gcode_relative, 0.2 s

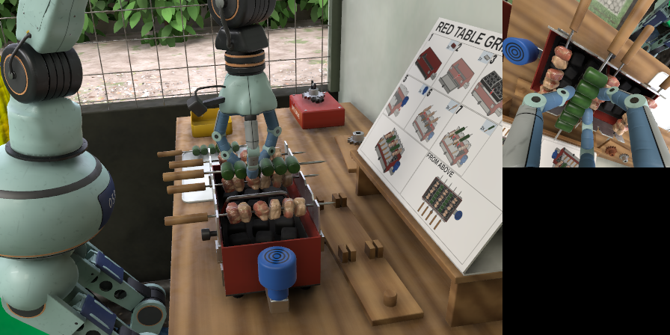R 353 -320 189, -1 0 -100, 1 100 0, 36, tips 0 -28 147, 21 14 146, -20 14 146. Base. Camera 279 -1024 507, 10 90 -42, 99 -13 -5

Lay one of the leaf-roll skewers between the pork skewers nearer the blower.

G91 G1 X0.6 Y-6.8 Z-2.8 A0.0 B0.0 C0.0 S21.1
